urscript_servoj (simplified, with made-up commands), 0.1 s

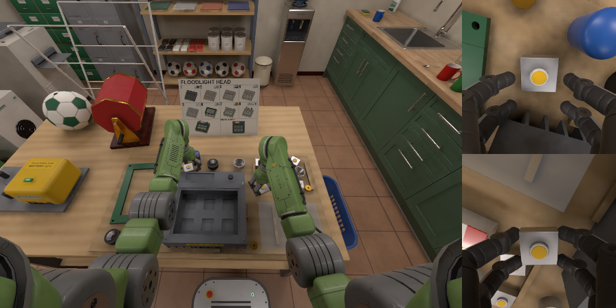R joints -9 -20 78 42 136 125 30, 487 -133 75, 0 0 -100, -43 91 0, 38, tips 18 -27 146, 18 27 146, -18 27 146, -18 -27 146. L joints 0 17 41 36 141 116 -110, 601 200 42, 0 0 -100, 32 -95 0, 53, tips 18 34 147, 18 -34 147, -18 -34 147, -18 34 147. Torso joints 799. Base. Head 0 52. Camera 109 0 780, 62 0 -79, 0 -100 0
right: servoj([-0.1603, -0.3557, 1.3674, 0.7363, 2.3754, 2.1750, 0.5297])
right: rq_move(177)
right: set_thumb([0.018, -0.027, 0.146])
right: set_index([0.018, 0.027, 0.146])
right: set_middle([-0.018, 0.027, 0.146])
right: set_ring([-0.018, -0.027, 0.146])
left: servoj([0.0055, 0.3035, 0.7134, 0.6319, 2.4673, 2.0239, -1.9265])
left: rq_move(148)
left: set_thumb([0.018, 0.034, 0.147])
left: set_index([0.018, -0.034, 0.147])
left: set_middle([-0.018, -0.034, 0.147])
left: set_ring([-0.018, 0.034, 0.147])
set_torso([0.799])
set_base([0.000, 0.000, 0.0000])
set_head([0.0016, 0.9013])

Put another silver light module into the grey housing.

right: servoj([-0.1602, -0.3564, 1.3683, 0.7367, 2.3750, 2.1756, 0.5293])
right: rq_move(208)
right: set_thumb([0.018, -0.014, 0.142])
right: set_index([0.018, 0.007, 0.140])
right: set_middle([-0.018, 0.007, 0.140])
right: set_ring([-0.018, -0.007, 0.140])
left: servoj([0.0055, 0.3096, 0.6801, 0.6341, 2.4897, 1.9812, -1.9037])
left: set_index([0.018, -0.035, 0.147])
left: set_middle([-0.018, -0.035, 0.147])
left: set_ring([-0.018, 0.035, 0.147])
set_base([0.000, 0.000, -0.0001])
